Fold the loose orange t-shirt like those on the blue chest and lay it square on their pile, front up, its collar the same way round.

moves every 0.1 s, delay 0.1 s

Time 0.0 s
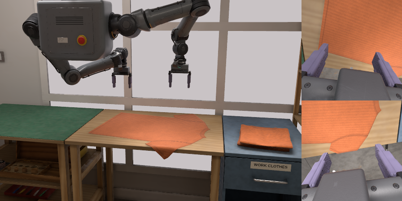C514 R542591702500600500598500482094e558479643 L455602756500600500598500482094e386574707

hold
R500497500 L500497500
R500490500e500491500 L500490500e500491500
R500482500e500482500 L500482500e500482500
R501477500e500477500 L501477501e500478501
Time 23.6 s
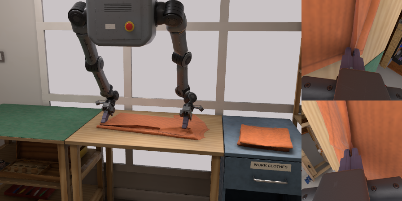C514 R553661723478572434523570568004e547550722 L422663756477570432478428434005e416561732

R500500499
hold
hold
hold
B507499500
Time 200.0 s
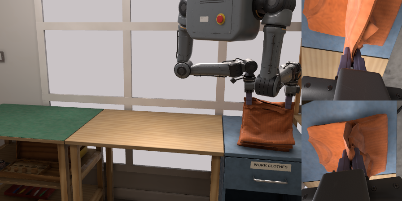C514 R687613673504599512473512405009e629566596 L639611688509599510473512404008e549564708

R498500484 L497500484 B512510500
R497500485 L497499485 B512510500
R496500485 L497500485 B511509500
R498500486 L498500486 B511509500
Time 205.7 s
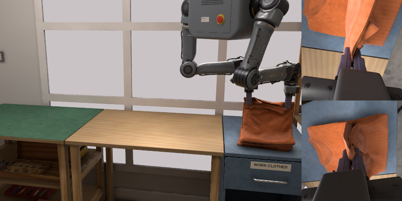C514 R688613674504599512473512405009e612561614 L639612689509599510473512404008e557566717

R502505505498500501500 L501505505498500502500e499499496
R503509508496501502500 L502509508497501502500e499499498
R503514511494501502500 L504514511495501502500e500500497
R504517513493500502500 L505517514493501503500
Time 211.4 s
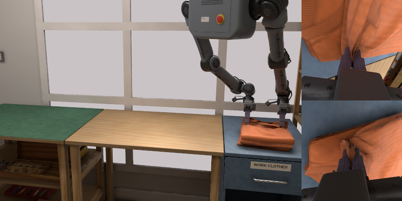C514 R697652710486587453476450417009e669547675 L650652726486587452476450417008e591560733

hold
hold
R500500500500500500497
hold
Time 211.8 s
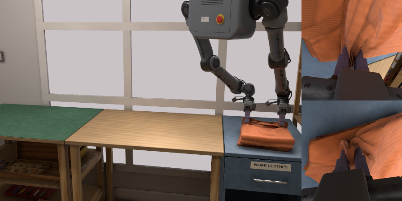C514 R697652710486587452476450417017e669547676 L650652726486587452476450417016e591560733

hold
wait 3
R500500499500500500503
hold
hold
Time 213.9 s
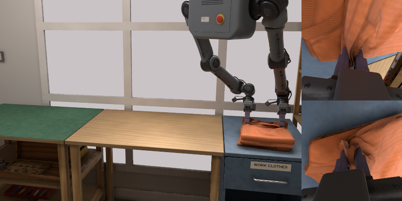C514 R697652710487587452476451416018e669548675 L650652726486587452476450417016e591560733

hold
R500500500500500500508
hold
hold
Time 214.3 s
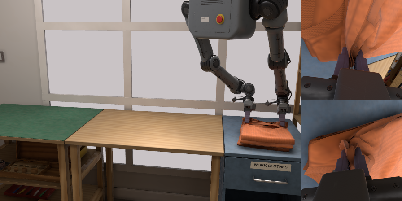C514 R697652710487587452476451416016e669548675 L650652726486587452476450417016e591560733

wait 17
R500500500500500500508 L499500500500500500508
R500500499 L499499498
R499499497500500500516 L499498497500500500516
R499498495 L499498496
R499498495499500500524 L499498496500500500521
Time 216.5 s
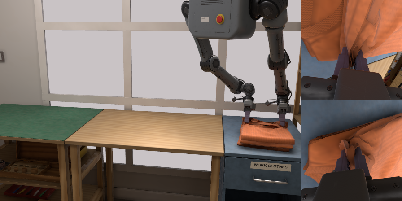C514 R697652709487587452476451416016e668549673 L649652725486587452476450417019e590561732

R498498497 L499498496
R498498497 L499498496
R498498495 L498498495
R500498496 L499498497
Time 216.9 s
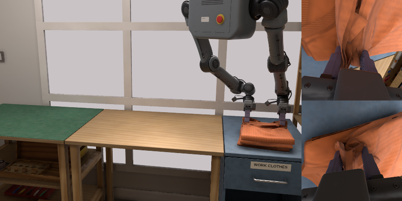C514 R697651708487587452476450417040e667552669 L649651724486587452476450417040e589561730

R501497501502500500500 L501497502502500499500
R502495508504500499500 L502495507504500499500
R503493511506500498500 L503493511506500498500
R504491514508500498503 L504491514508500497503
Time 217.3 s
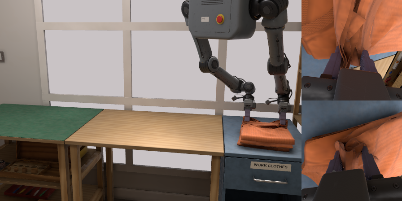C514 R697649708487588454476453415040e666554666 L649649724487588455475453415040e588562729

R504489512509500498500 L503489512509500497500
R502488508510500497500 L502488508509500498500
R501487504510500497500 L501487504510500498500
R500486502509500497500 L501486502510500497500
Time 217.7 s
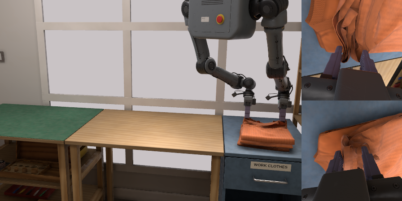C514 R698645713491594467474466410043e662558659 L651645729491594467474466410043e583563726

R501486501509500497500 L500485501509500497500
R500485501510500497500 L500485500509500497500
R500484499510500497500 L499484498509500497500
R499484498509500497500 L499483496509500497500
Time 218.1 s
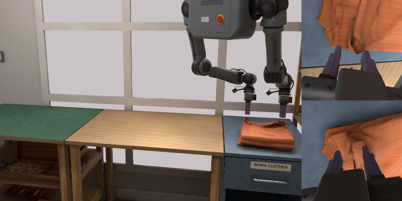C514 R699638714495598482473481406043e656563649 L651638730495598481473481406043e575565724

R499483496509500498500 L499483493509500497500
R498482495509500498500 L497483491509500498500
R498486495507500498500 L497486491507500498500
R499491496504500498500 L498491493505500499500
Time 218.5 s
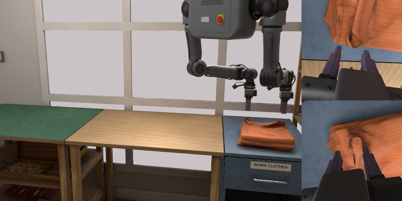C514 R698630712499600496473496404043e648565640 L650630727499600496472495404043e568566723

R500496498 L499495497
R500499499
hold
hold
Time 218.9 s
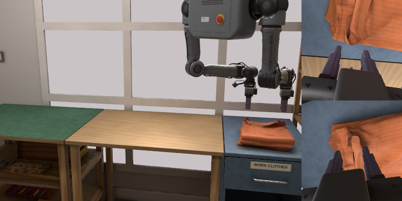C514 R698628711500600500473500404043e646566637 L649627725500600500472500404043e566566724

hold
R500500500500500500496 L500501500500500500497
R499502498 L500502498
R499504495501500500490 L499504495
R498508490 L498508490
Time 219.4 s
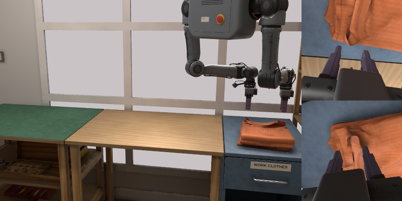C514 R698628710500600500473500404043e646566637 L649628725500600500472500404043e566566724

R497512487500500500483 L497511487500500499500
R497513487 L496513486501500499486
R497514487501500500493 L496514487501500500479
R498515487 L497515488
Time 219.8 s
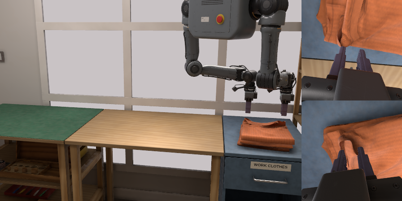C514 R696633705500600500473500404020e643566633 L648633719500600501472501404020e565566730

R498515488501500500493 L497515489500500500493
R498515491 L498515490
R497516491500500500497 L498516491500500499497
R498517491 L498516493
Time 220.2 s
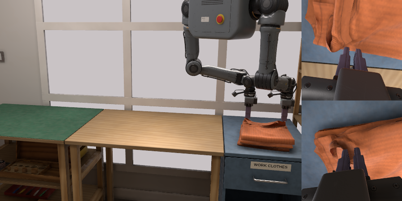C514 R695640700500600502473502404008e640566631 L647640714500600502472502404008e566565735

R498517492501500499500 L498517493501500500500
R498517493502500499500 L498518494
R498517494 L499518496501500499500
R499518497 L499518499501500499500
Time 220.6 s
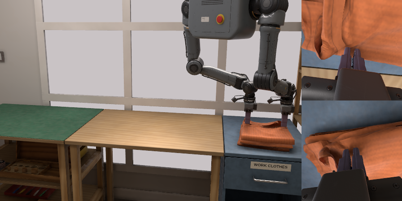C514 R695648697501600503473503404008e639566629 L646648711501600503472503404008e569564739

R500517500501500500503 L500516500
R500513500501500500497 L500512499500500500497
R500508500e505500500 L500508499
R500504500 L500504500
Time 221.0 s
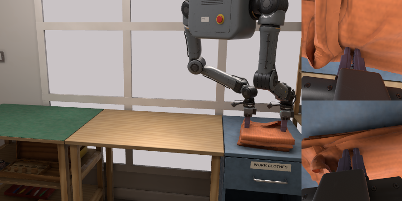C514 R694655696501600504473504404011e639566630 L646654711501600504472504404008e571564741

R501501500500500500496
hold
L500501500500500500508
R500501500500500500508
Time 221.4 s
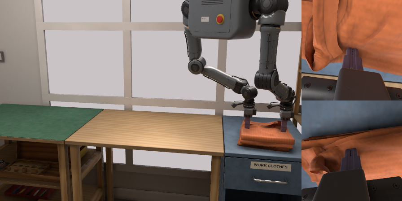C514 R695655696501600504473504404000e640566630 L646655711501600504472504404000e572564741

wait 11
L500501500
hold
R499500500500500500507 L500501500500500500508
hold
hold
